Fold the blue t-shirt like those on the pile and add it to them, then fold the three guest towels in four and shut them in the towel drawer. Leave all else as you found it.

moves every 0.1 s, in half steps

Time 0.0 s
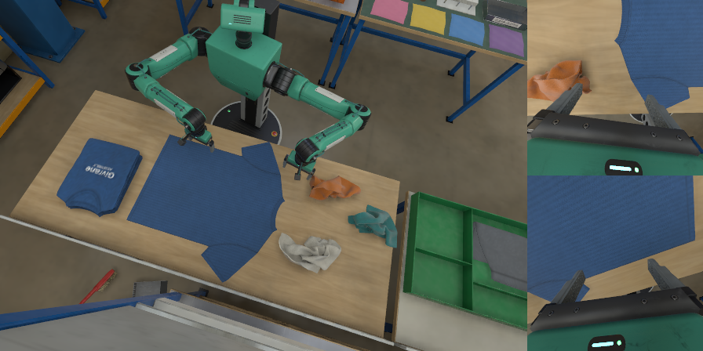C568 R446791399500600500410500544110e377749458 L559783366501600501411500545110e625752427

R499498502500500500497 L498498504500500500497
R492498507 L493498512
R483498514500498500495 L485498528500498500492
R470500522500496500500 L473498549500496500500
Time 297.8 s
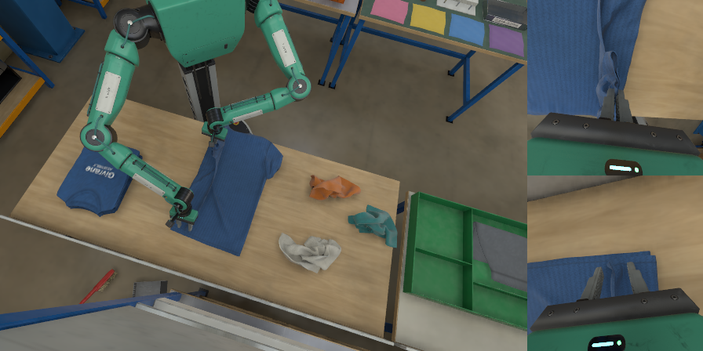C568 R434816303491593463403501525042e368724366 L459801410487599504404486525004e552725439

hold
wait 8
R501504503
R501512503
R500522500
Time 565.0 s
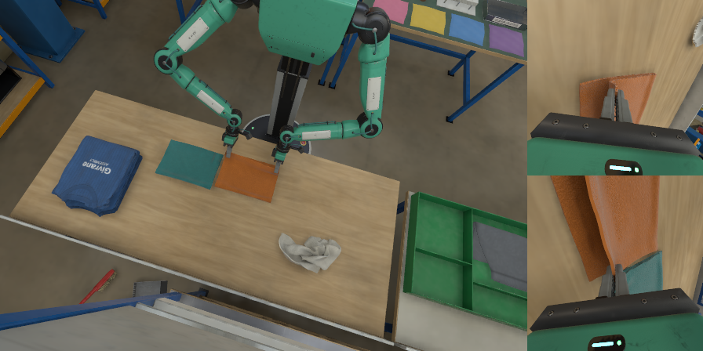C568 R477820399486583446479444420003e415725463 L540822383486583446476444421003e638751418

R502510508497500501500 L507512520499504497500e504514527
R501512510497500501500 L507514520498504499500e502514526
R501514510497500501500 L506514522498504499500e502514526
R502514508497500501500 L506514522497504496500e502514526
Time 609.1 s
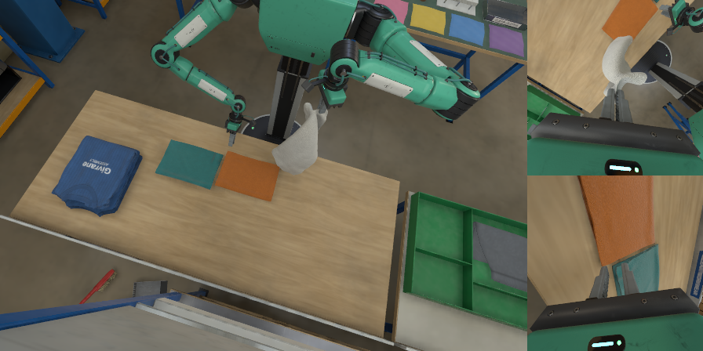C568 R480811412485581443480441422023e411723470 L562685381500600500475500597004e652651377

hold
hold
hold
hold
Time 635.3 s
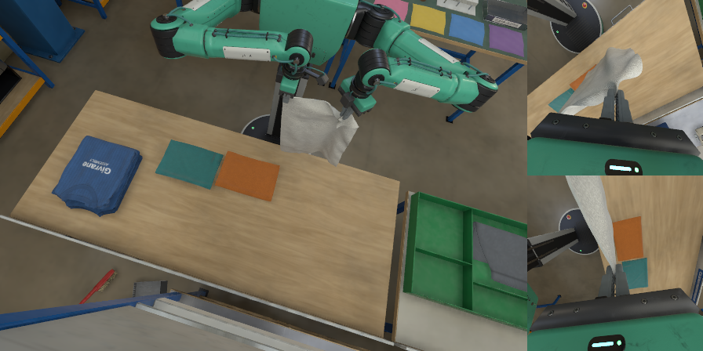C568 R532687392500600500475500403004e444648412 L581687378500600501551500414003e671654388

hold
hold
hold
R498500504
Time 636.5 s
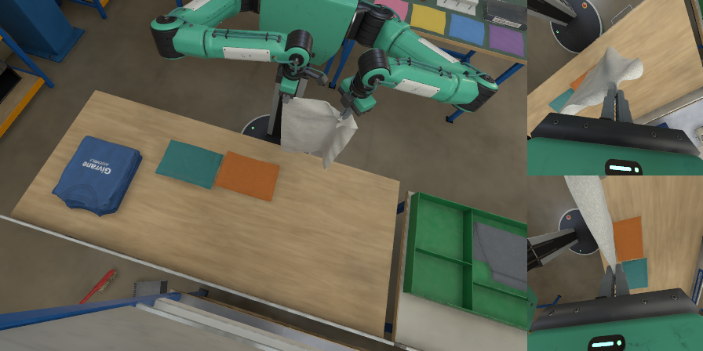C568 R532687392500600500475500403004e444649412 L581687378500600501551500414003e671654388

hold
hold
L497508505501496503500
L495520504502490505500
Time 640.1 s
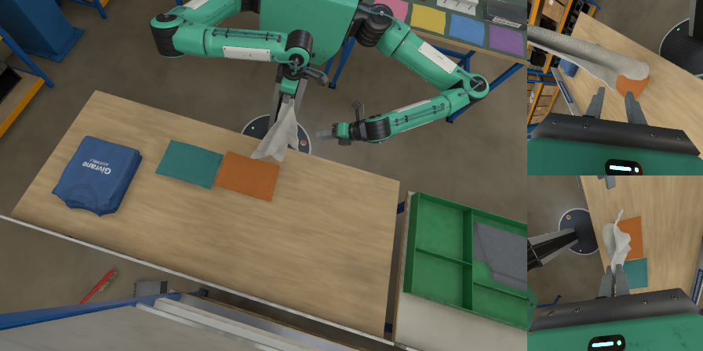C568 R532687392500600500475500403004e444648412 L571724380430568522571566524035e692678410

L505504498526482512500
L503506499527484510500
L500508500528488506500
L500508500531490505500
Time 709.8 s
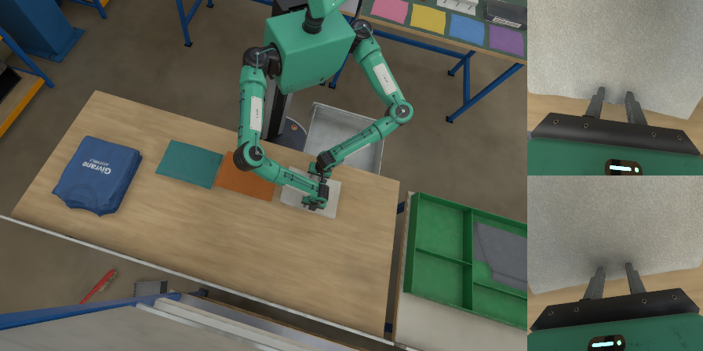C568 R583829339500600500597500475037e504729358 L592830380500600499403500525036e666738425

R498504504
hold
R498504504500500500494 L501504503500500500495
hold
R498506504502500501495 L502504501500500500494
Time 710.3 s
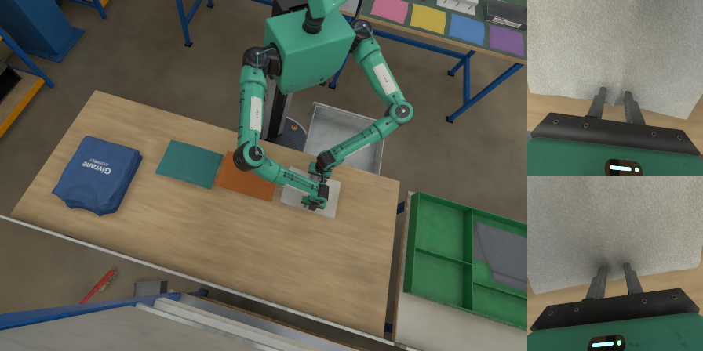C568 R583829339500600499597499475031e504729358 L592830380500600499403500525031e666738425

hold
R499504502500500500494 L501504503500500500495
hold
R496506503500500500494 L501504503500500500494
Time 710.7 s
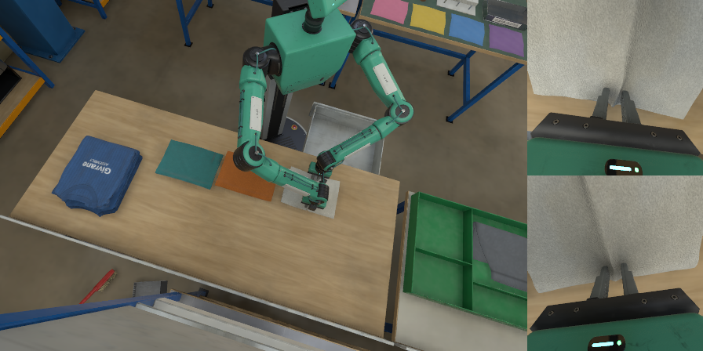C568 R583829339500600500597500475021e504729358 L592830380500600499403500525021e666738425

hold
R498506504500500500494 L503504504501500498494
hold
R497506501500500500495 L501506503500500500494
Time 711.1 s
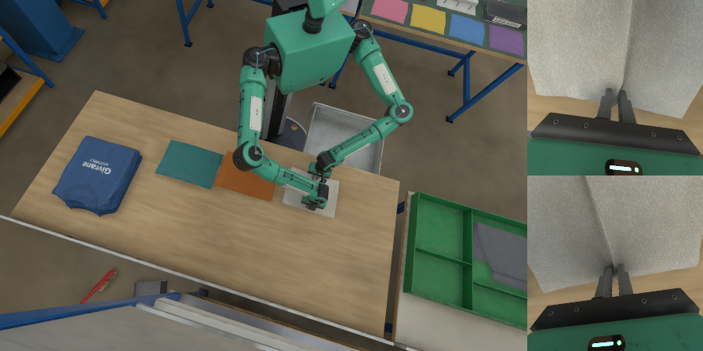C568 R583829340500600500597500475011e504729358 L592830380500600500403500525011e666738425

R496506503502500501495 L501504503500500500494
hold
R499504502
hold
R499506502
hold
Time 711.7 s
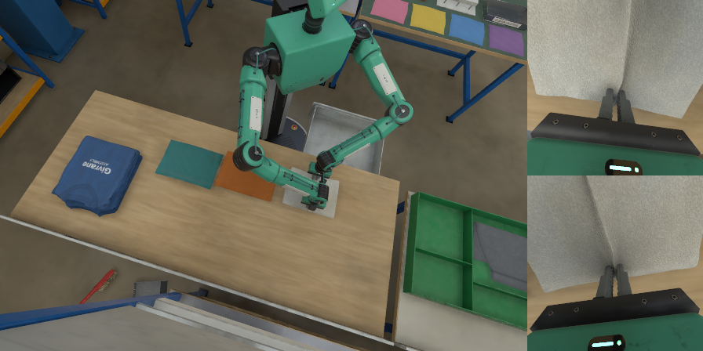C568 R583829340500600500597500475008e504729358 L592830380500600500403500525008e666738425

hold
R498496504 L501496503
R498486504 L501486503
R499474502 L501474503
R499462502 L501462503
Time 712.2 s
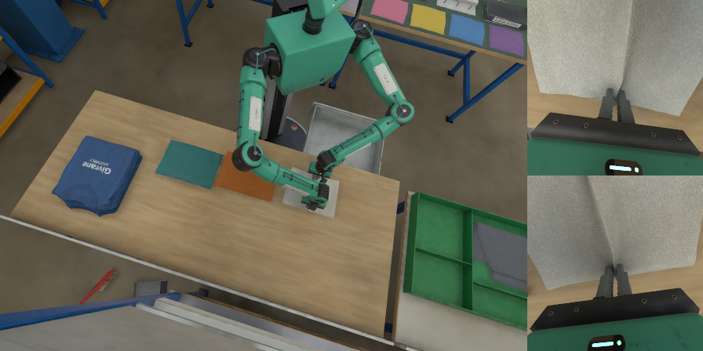C568 R583826339500600501597500475008e503728358 L593828380500600500403500525008e666737425

R499456502 L502456505
R501454503 L502454505
R501454503 L501454503
R501454503e494474499 L500454504
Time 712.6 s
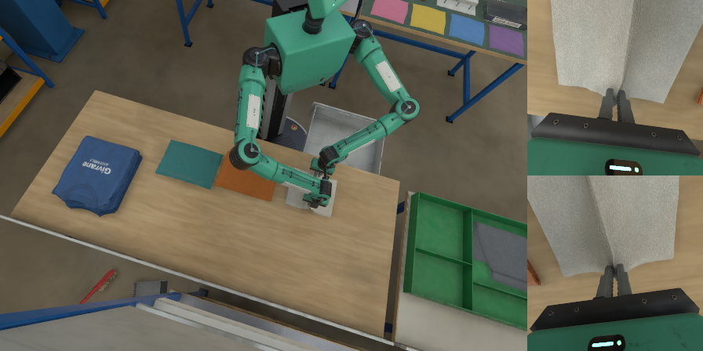C568 R583817339500600500597500475008e500723357 L593818380500600500403500525008e669732425

R501454503e498474499 L501454503e505472498
R500452500e496478503 L501454503e502468496
R501452503e496478500 L501452503
R500454504 L500454504
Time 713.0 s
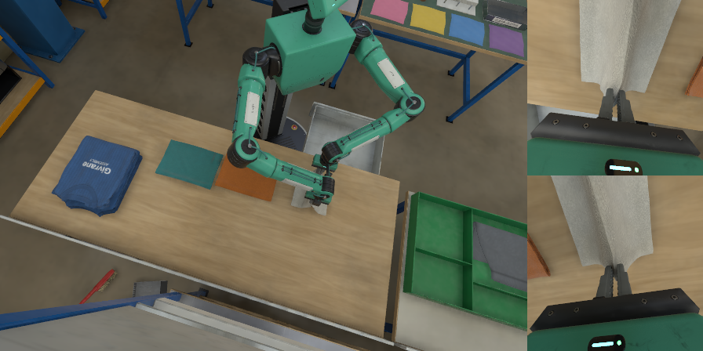C568 R583807340500600500597500475008e499717357 L593808380500600500403500525008e670725425

R499454502 L500454504
R502454501 L501454503
R501454503 L501454503
R501454503 L500454504
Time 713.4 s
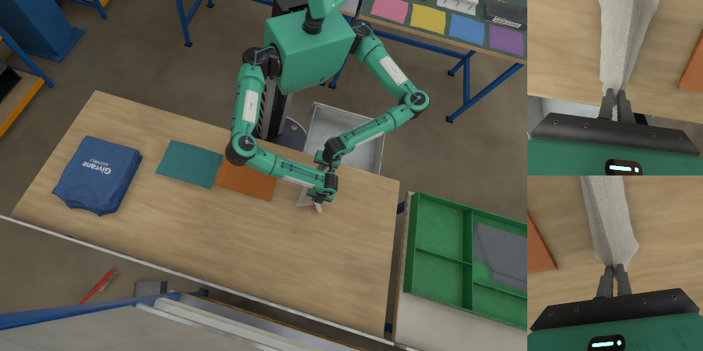C568 R583797340500600500597500475008e497713357 L593798380500600500403500525008e671720425

R501456503 L500456504
R501460503e499478502 L500460504
R499468502 L503468504
R499476502 L503478504
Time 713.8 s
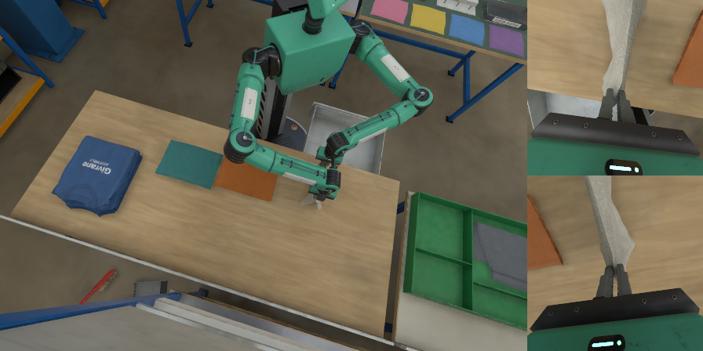C568 R583789340500600500597500475008e496708358 L593790380500600499403500525008e672716426

R502486501 L501488503
hold
hold
hold
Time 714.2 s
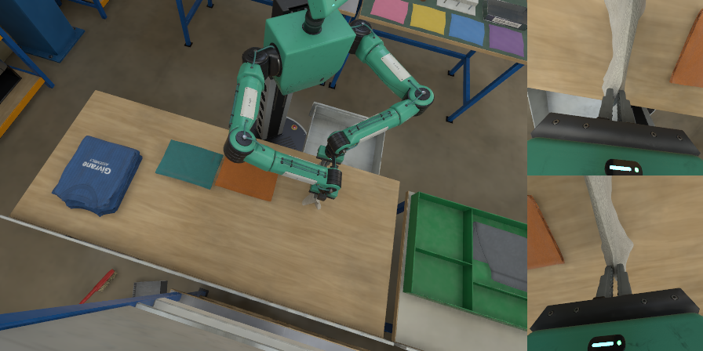C568 R583787340500600500597500475008e496708358 L593789380500600500403500525008e672715426

hold
hold
hold
hold
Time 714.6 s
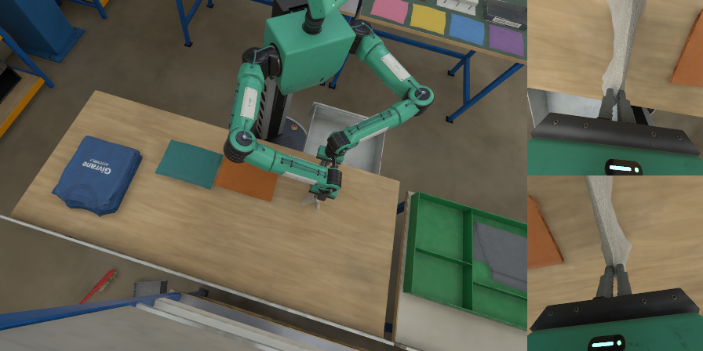C568 R583787340500600500597500475008e496708358 L593789380500600500403500525008e672715426

hold
B500500501
B500500508
B500500522
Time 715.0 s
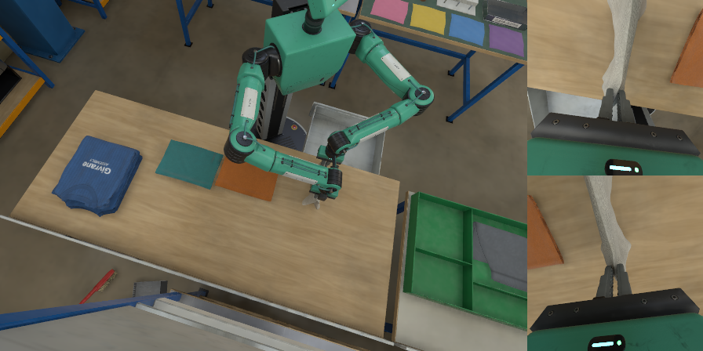C568 R583787340500600500597500476008e497708357 L593789380500600500403500524008e673715427

B500500537
B500500549
B500500559
B500500567
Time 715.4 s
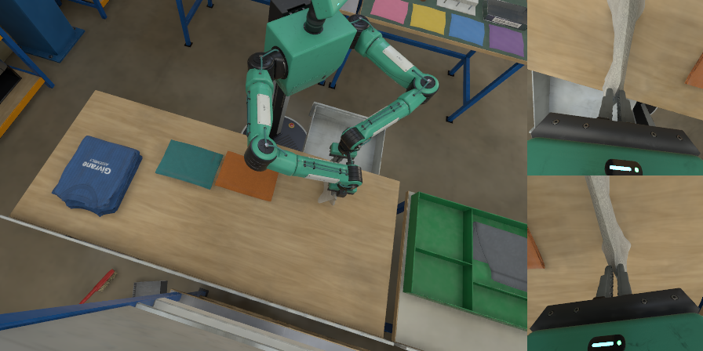C568 R607787346500600501599500490008e518708351 L611789387500600500401500510008e682715445

B500500571
B500500570
L500498504500500500500 B500500567
B500500559
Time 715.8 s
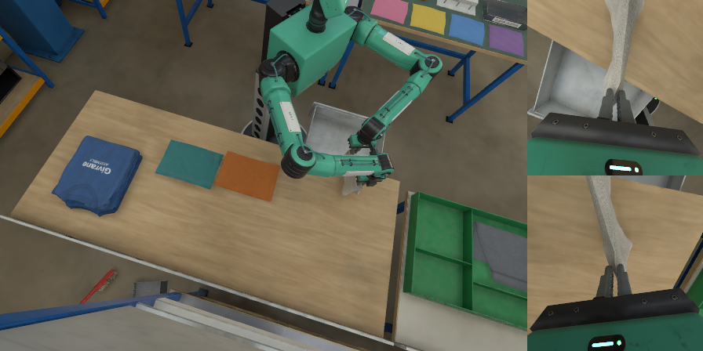C568 R638787360500600500599500511008e550708346 L633789402500600500401500490008e691715472

B500500550
B500500537
B500500522
hold
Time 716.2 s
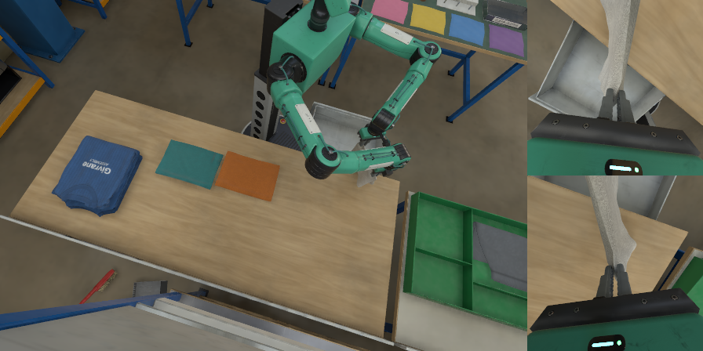C568 R654787371500600500597500522008e567708347 L644789412500600500402500478008e693715488

hold
L497498501
hold
hold
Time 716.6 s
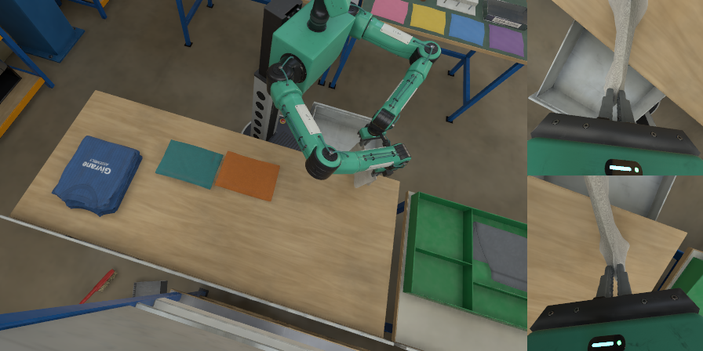C568 R653787371500600500597500522008e568708347 L644789411500600500402500478008e693715489

R500498504500500500500 L500498504500500500500
hold
R499498502 L499498502
R496498503500502500500 L501498503500502500500
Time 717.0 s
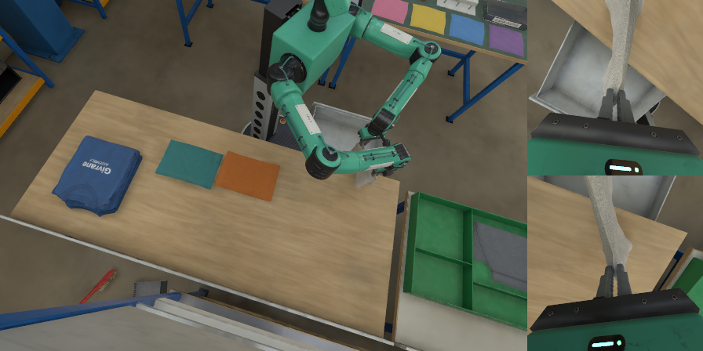C568 R653787371500600501598500522008e568708347 L644789411500600500402500479008e693715488

R493498505500506500500 L504498509500508500500
R485498510498512499500 L508498515500512500500
R479498514498520499500 L513498518500518500500
R475498516498526499500 L514498521500524500500
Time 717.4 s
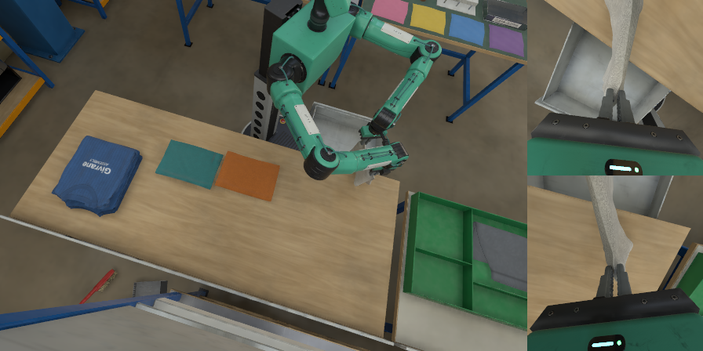C568 R651788372500600500599500512008e565707346 L645789414500600500401500488008e694715491

R472498519500530500500 L515498522500528500500
R471498521500530500500 L518500521500530500500
R472498523500530500500 L517500518500532500500
R472500523500532500500e494494499 L517498518500532500500
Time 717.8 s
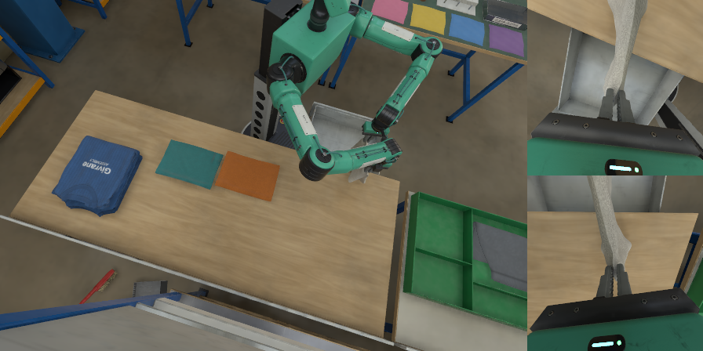C568 R645788376501600500600499490008e561707344 L649789417500600500401500510008e697715496

R472500523499532502500 L516498518500532500500
R472498526499532502500 L516500516500532500500
R473498529500532500500 L516500516503532499500e505498512
R473500529500532500500 L516500513501532498500e505494512
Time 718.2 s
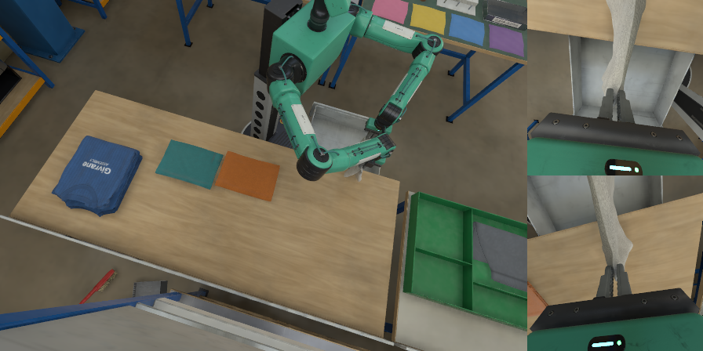C568 R639788381500600499595500469008e559706344 L652789420500600500405500531008e699715500

R471500528500532500500 L515498510500532500500e505496512
R472500530500532500500 L515500510500532500500
R476500532500532500500 L513500509500532500500
R476502532502532501500 L513502509500532500500
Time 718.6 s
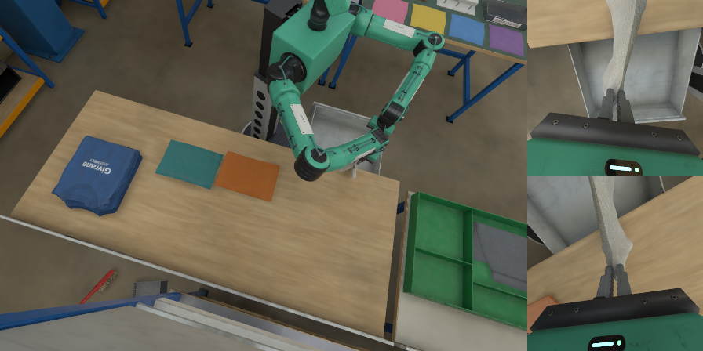C568 R633788387500600499583499445008e557705343 L656790422500600500417500555008e700714503

R476500532502530501500 L514498508500532500500
R476500535500530500500 L513500505501532498500
R477500538500532500500 L512500504501532498500
R477502538499532502500e512496504 L509500505500532500500
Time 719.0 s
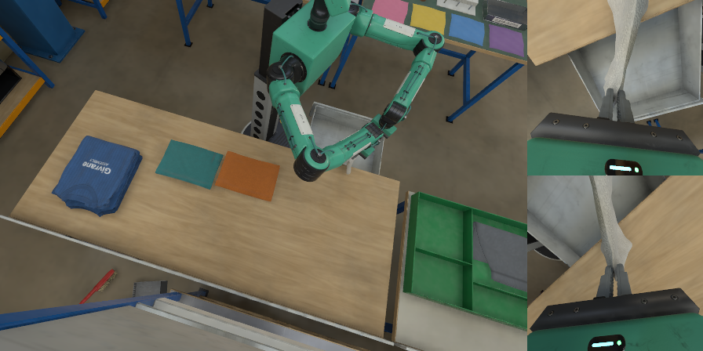C568 R628789395501600500568500427007e557706343 L659790423500600500432500573007e700715504

R479502539499532502500 L507500504500532500500e501500503
R481500540500532500500 L508500502500532500500e500494500
R482500538500532500500 L506500501500530500500
R484502539500532500500 L504502500501530498500
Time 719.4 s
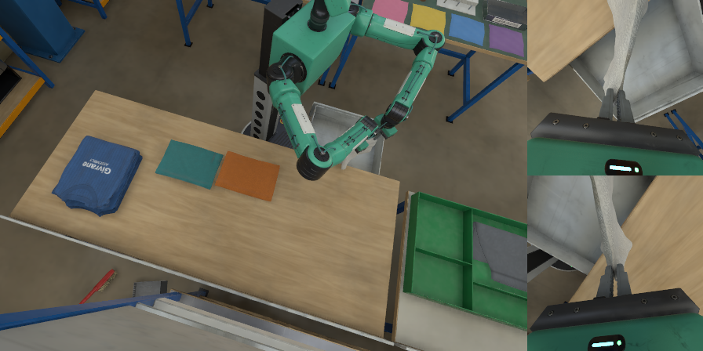C568 R624789403500600500549499413007e560705344 L661790423499600500451500587007e701714505

R484502542500532500500 L504502500501532498500
R484502542500532500500 L504502500500532500500
R486502543500532500500 L503502499500532500500
R488502543502532501500 L501502498498532499500
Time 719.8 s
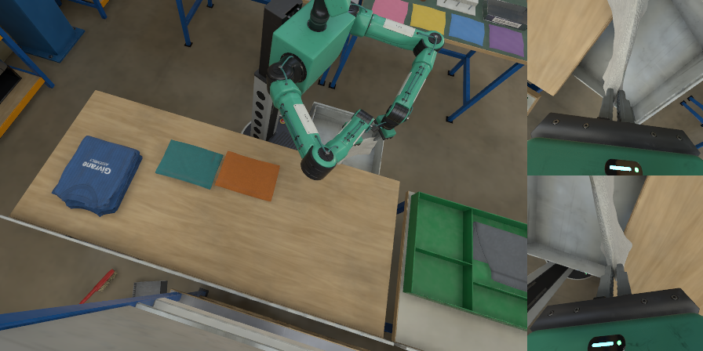C568 R621790411501600499527499404007e564706345 L662791422500600500473500596007e700715505

R488502543502530501500 L498500499498532499500
R489502542499530502500e534504514 L496502498500532500500
R491502543499532502500e535502515 L495502497501532498500e499498490
R493502546500532500500e535508515 L495502497501532498500
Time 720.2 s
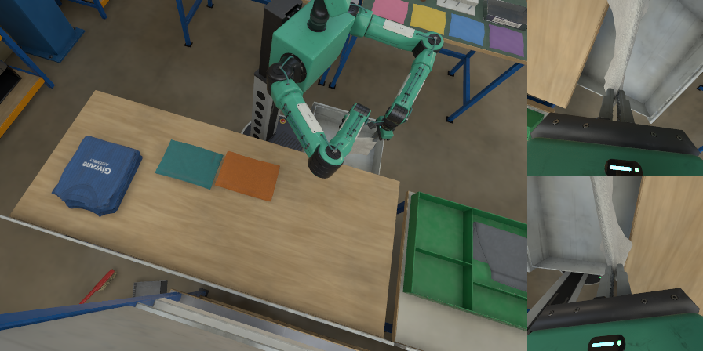C568 R619791420500600499504499400007e571707348 L661792422500600500497500600007e700716504

R494502549500532500500e539510516 L493500496500532500500
R494504549500532500500e541512520 L492504498500530500500
R497508539500530500500e533512515 L492506498498530499500
R497520526500524500500 L494518499498524499500
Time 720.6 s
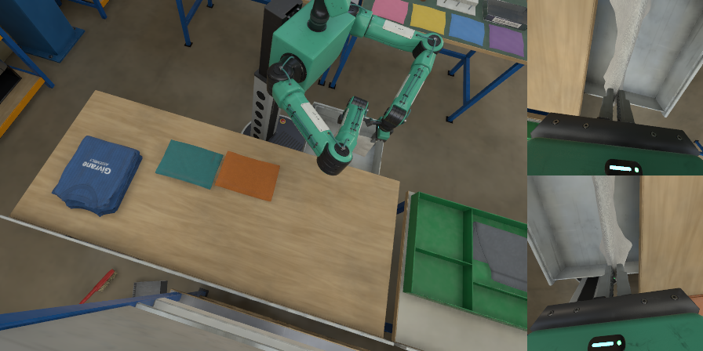C568 R619792430500600499480499402007e579709352 L660794421500600500520500598007e700716502

R496542512 L498540499500512500500
R496560503502504501500 L500560500
R497566501 L501566498e494536490
R497564501 L500564500e495532493
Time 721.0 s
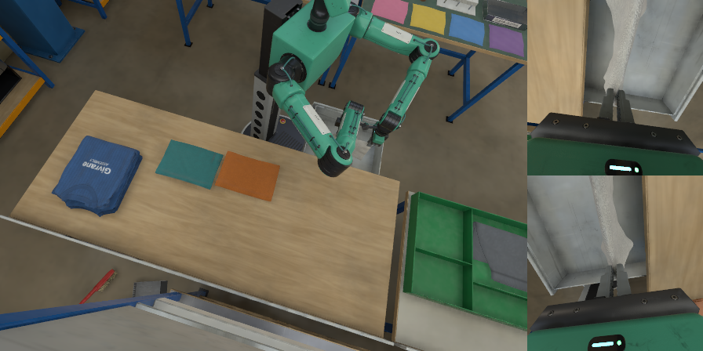C568 R619804431500600500474500403007e582718353 L659805420499600501525500597007e699723500

R496560500 L502558501e496532495
R496554500 L501552503e493532492
R496542503 L502540501
R497528501 L502528501
